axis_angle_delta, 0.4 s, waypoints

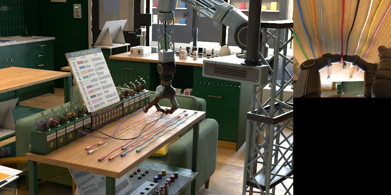R 592 -14 911, 13 -16 -98, 94 33 7, 4, tips 0 -15 157, 30 110 168, 0 12 160, -30 113 167. Base. Camera -1014 1937 1569, 65 -73 -22, -74 -67 2

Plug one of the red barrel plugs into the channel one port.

position: 0.0 0.0 1.3; rotation: -0.64 0.61 -0.46 0.1; gripper: 0.0; thumb: 0.0 0.7 -0.3; index: 0.0 -1.3 0.7; middle: 0.0 -1.2 -0.6; ring: 0.0 -0.4 0.3
base: 0.0 0.0 0.0
